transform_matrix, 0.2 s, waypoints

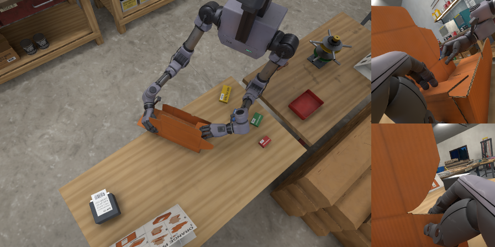R 641 -205 862, 32 82 -48, 91 -13 39, 0, tips 15 40 123, 21 53 126, 5 50 125, -11 47 121, -28 46 109. L 503 48 871, 24 -51 -83, -54 64 -55, 61, tips 14 -9 125, 24 -81 125, 5 -88 125, -15 -89 121, -36 -86 109. Base. Camera 1096 181 2190, -40 -18 -90, -50 87 5
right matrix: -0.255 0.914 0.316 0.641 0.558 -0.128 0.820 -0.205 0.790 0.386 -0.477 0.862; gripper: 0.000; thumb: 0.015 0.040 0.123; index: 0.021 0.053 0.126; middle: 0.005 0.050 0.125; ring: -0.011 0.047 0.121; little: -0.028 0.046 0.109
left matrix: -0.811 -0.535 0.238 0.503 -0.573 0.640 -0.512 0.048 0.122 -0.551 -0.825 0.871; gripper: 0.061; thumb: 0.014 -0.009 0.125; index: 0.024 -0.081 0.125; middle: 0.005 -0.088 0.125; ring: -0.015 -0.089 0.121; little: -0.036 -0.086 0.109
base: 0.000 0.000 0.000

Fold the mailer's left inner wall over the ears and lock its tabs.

right matrix: -0.254 0.913 0.319 0.640 0.561 -0.130 0.817 -0.205 0.788 0.386 -0.480 0.857; thumb: 0.015 0.074 0.105; index: 0.018 0.020 0.106; middle: 0.005 0.043 0.121; ring: -0.011 0.045 0.120
left matrix: -0.842 -0.505 0.190 0.518 -0.523 0.674 -0.522 0.054 0.136 -0.539 -0.832 0.862; gripper: 0.046; thumb: 0.015 -0.016 0.125; middle: 0.005 -0.084 0.125; ring: -0.014 -0.087 0.121; little: -0.036 -0.085 0.109
